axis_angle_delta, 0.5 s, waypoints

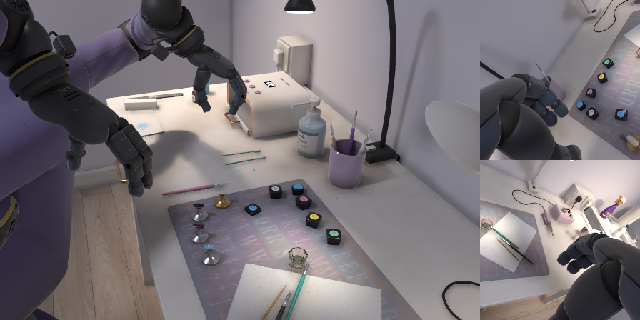R 441 73 269, 0 0 -100, 100 0 0, 83, tips 17 -11 104, 26 92 107, 7 92 107. L 413 423 203, 0 0 -100, -92 -38 0, 35, tips 17 -17 105, 26 -68 106, 7 -69 106. Camera 785 -278 576, -36 77 -53, 91 42 1

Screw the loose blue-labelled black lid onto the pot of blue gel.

right position: 0.0 0.0 0.0; rotation: 0.64 -0.77 -0.05 0.1
left position: 7.5 -3.0 -10.0; rotation: 0.00 0.00 1.00 33.4; gripper: 3.9; thumb: -0.1 0.5 0.1; index: 0.0 0.1 0.0; middle: 0.0 0.1 0.0
